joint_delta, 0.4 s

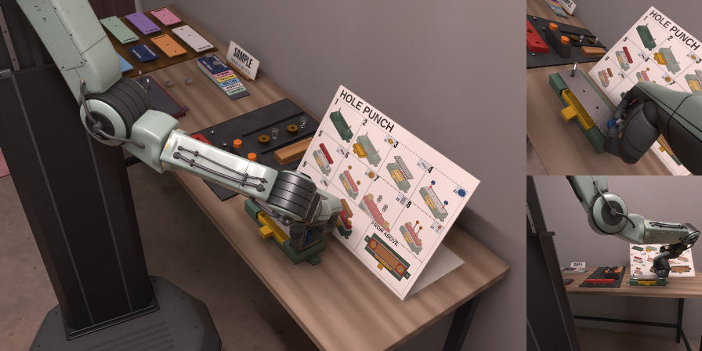R joints -43 16 67 38 -81 -84, 336 417 34, -5 -3 -100, -54 84 0, 7, tips 22 36 129, 24 72 131, 8 54 78, -14 51 70. Torso joints 815. Base. Camera 1073 6 921, -70 30 -65, 39 92 0

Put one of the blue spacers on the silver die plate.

R500500499501501499503t500498500i500502500m500500500r500500500 B500500500
